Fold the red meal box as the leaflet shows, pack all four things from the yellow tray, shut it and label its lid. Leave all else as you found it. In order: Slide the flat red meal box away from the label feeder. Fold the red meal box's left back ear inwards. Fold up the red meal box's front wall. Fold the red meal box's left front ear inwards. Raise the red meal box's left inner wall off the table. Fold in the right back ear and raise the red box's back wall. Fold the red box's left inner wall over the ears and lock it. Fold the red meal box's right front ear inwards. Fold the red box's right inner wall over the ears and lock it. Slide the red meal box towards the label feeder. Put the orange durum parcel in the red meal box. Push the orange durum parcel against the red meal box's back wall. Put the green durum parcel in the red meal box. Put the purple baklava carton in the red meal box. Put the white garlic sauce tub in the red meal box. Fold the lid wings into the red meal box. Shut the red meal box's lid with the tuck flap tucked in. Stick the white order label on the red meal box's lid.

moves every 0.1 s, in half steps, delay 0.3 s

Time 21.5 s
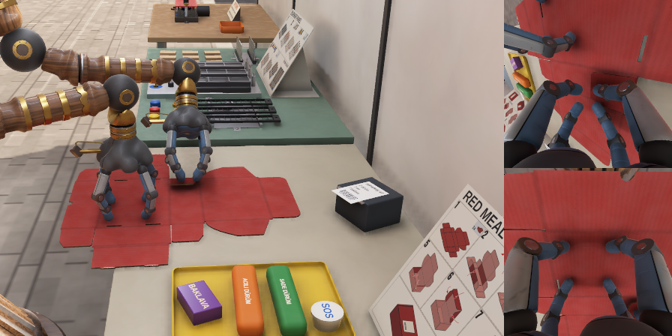C525 R431675571500600501560500580100t500440679i559499679m501560679r441500678e343602516 L465668605508580441422542546035t500527679i528500679m500473679r474499679e361594619

L491478553553500507500
Ri508505502r497500502 L488482545555500503500
L481466532554498497500
L477460516541498492500
Rm499503500 L482466504525500492500
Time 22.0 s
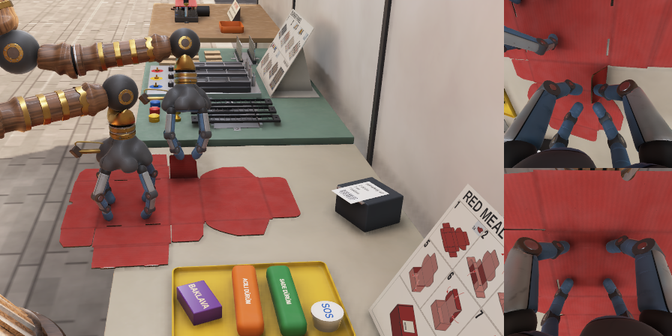C525 R431675571501600500560499580100t500440679i559499678m501560679r441500679e342602516 L463658617504597475421519558036t500528679i528500679m500473679r473500679e358595618

Rr496500501 L490480501512500495500
hold
hold
Rm499501501r496500502
hold
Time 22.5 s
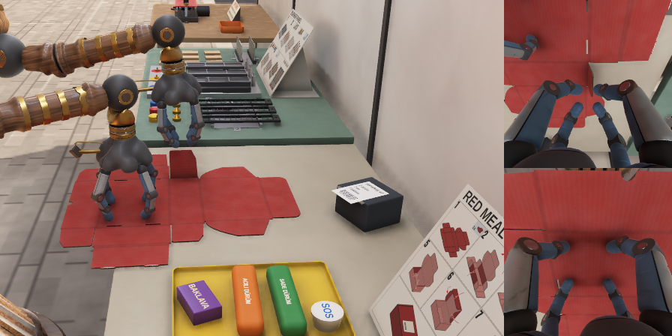C525 R431675571501600500560499580101t500440679i559500678m500561679r441500679e342602516 L460650621511599501421508560036t500528679i528500679m500473679r472500679e350597618

Ri509505503r495500502
hold
L498500502
hold
R496522496498502500500m499501500
Ri506503502 L500500500
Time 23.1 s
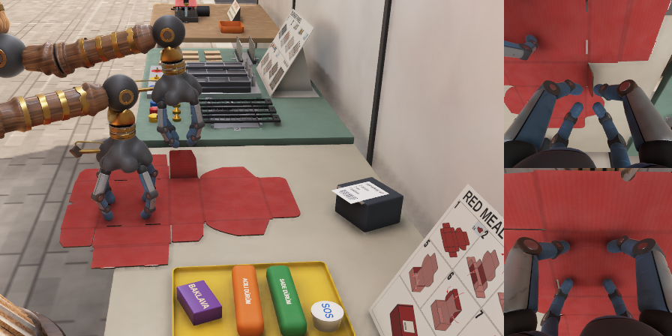C525 R431675571500600501560499580101t500440679i561501679m500560679r441500679e342602516 L460650621510599501421507560036t500528679i528500679m500473679r472500679e350597618

Ri504502502
R496516496t500498500i506502501m499502500r493500502 L488500499500500498500t500504500i504500500m500495500r495500500
R498502496i505501501m500503500r492500502 L455502492501500490500t500507500i506500500m500493500r493500500
R498484496t500499500 L426502487502500482500t500506500
R504470496m501500500r492500501 L412502486504500478500
R533474491i496498499r501500499 L412504482502500478500
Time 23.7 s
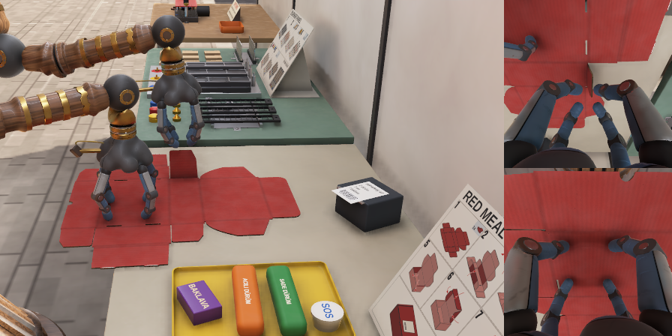C525 R431675571500600501560500580102t500439679i563502679m499561679r441500679e343602516 L459650621511599501421508560038t500529679i529500679m500472679r472500679e349598619

R563488482i495498499r504500499 L414508478502500478500
R576498479i495498499r505500499 L415514476502500480500e390494566
R566512480r503500499 L411522468502502478500e380486549
R551526483 L400528457504502474500e371476544
R529532489 L389532448503500470500
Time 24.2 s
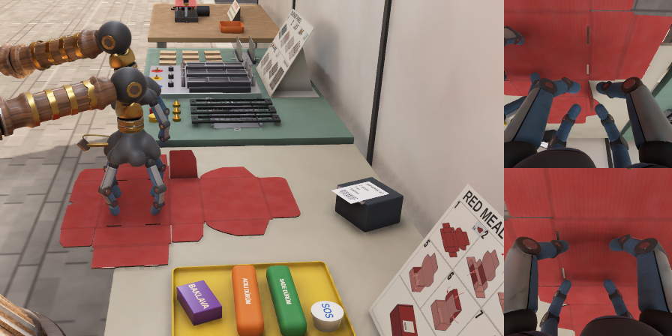C525 R438670569500600500560500580105t500438679i565501680m500562679r435500680e348602518 L437651617530595505423521561050t500535679i534500679m500466679r466500679e317602638

R510528495 L382536444503500468500
R500522498 L382538444503500468500
L387540446503500470500
Ri498500500m498501500r499502501 L407546452504502474500e444470519
L436556464502502480500e470484507
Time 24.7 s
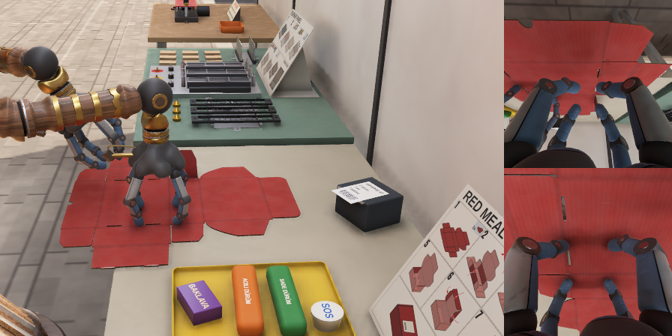C525 R450675566500600500560500580103t500438679i563500679m501561679r439499678e357600520 L410659605554584508431538562050t500535679i534500679m500466679r466500679e284594653

L470562479501500488500e493500495
Ri497501501m498502501r498503501 L505562493
L532544503
Rm497502501 L549516508
Ri496502501r498504502 L547484508499500508500
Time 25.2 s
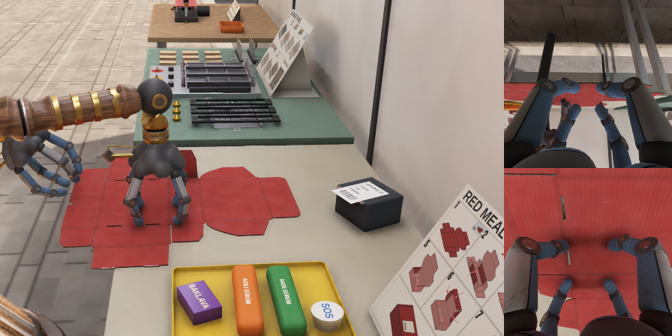C525 R450675566500600500560500580104t500438679i563499678m501561678r439498678e358600521 L389672594571570510441551563050t500535679i534500679m500466679r466500679e271588657

Rm497502501r497504502 L531454505498500520500
L529438505497500530500
Ri496501501m498502501r497505502 L541436504494500541500t500497499
L553444503494500547500t500496499
L564458502494502547500i498497499
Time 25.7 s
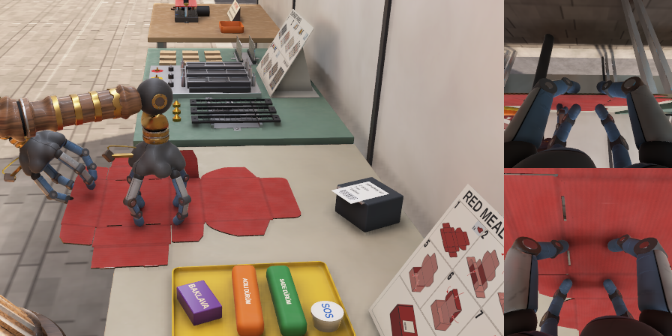C525 R451675566500600500561500580104t500438679i563500678m500561679r439498678e357600520 L398674596566574510438547562052t500537680i534500679m500466679r466500679e277592654

Ri496499501r497506501 L573474505494502545500t500495498
Rr498506501 L577488505494500541500t500494498i497495499
Rm501501501 L573504505495500537500i497495499
R494522497i497498501 L567518506495500533500i498495499
Ri497497501r498506501 L537514505t500497499i498495499
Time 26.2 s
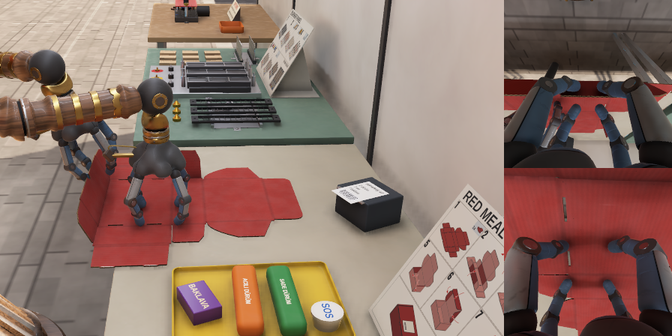C525 R451675566500600500561499579104t500439679i562502679m498562679r438499679e357600520 L411663598532595505424523561052t500537680i536503679m500466679r466500679e297600643

Rm502500500 L490498499502500498500
L457486512503500484500t500507500i504494499m500494500r494500500
Ri496497501r498506501 L451490537502498478500t500514501i512495500m500489500r489500500
Rm502501500 L455498558504498478500t500519501i518497499m500484500r484500500
Rt500499500i496496501 L462504570504500478500i517499499e408478553
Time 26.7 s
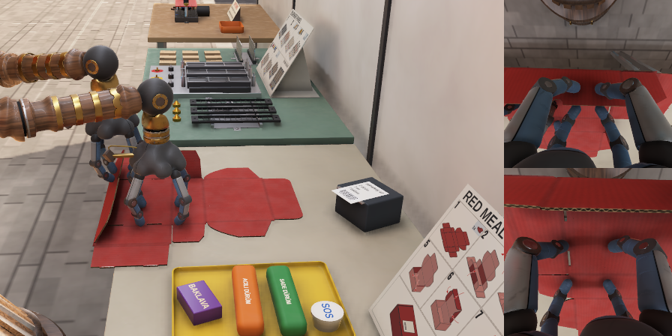C525 R451675566500600501561499579104t500438679i562501679m499562679r438500679e357600520 L421665598512599502421509561046t500532678i534501678m500466679r466500679e315603633

Rr500503501 L466506569502500480500i512500499
Rm502500500r500502502 L470506565502500482500i507501500
Ri497495501 L478504548503500488500i498503501
Rr500502502 L488502519501500494500i494503501
Rt500501500m499500500r501501501
